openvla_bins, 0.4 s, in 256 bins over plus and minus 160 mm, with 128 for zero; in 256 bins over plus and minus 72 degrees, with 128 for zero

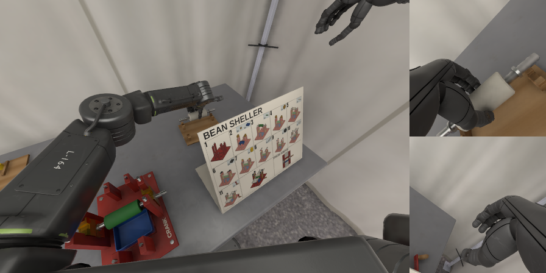R 314 -261 359, -12 41 90, -41 -85 33, 35, tips 12 15 104, 18 63 105, 3 63 105, -11 64 102, -23 65 92. L -35 -109 688, 0 64 77, 41 70 -58, 32, tips 13 -17 105, 17 -61 105, 3 -61 106, -11 -61 102, -23 -71 93. Base. Camera 1267, 0 -64 -77

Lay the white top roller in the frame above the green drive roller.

128 128 128 128 128 128 111 128 128 128 128 128 128 128 128 128 128 128 128 128 128 128 128 120 118 128 128 128 55 128 128 128 128 128 128 128 128 128 128 128 128 128 128 128 128 128 128
